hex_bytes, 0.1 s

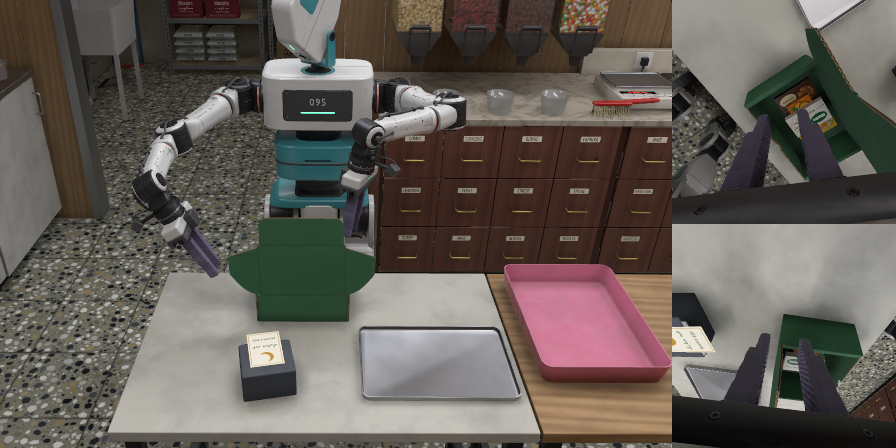R -296 901 1342, 50 87 1, 0 0 100, 32. L 41 837 1426, -15 99 -3, -40 -9 -91, 32. Base. Camera 1072, 0 50 87, 100 -1 0

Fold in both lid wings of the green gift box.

800800800800800800BF38CE8787B08017A071CC0B800800800
